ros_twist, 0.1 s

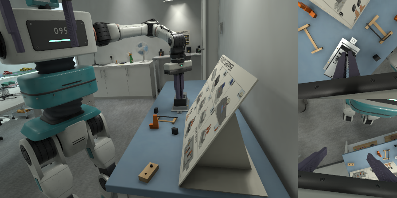R 300 -115 363, 0 0 -100, 0 100 0, 128. L 389 388 73, 0 1 -100, -39 -92 -1, 7. Base. Camera 811 -336 351, -62 72 -32, 78 62 -10

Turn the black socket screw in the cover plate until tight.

right_twist: {linear: {x: 0.000, y: 0.000, z: 0.000}, angular: {x: 0.00, y: 0.00, z: 0.00}}
right_gripper: {position: 0.128}
left_twist: {linear: {x: 0.000, y: 0.000, z: 0.000}, angular: {x: 0.00, y: 0.00, z: 1.82}}
left_gripper: {position: 0.022}
cmd_vel: {linear: {x: 0.000, y: 0.000}, angular: {z: 0.00}}
